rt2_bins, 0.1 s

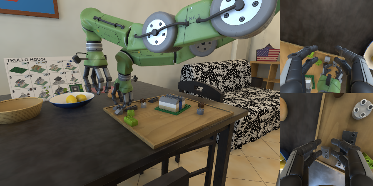R 572 181 38, 35 -6 -93, -91 -26 -33, 24, tips 18 -20 147, 18 20 146, -18 20 146, -18 -20 146. L 480 333 152, 0 0 -100, 96 26 0, 45, tips 19 30 147, 18 -30 147, -18 -31 147, -18 30 147. Base. Camera -137 540 303, 80 -54 -26, -56 -83 -1

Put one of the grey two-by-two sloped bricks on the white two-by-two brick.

0 128 128 128 128 128 128 205 128 128 128 128 128 128 128 128 128 128 128 128 128 128 128 128 128 128 165 128 128 128 128 128 128 128 128 128 128 128 128 128 128 128
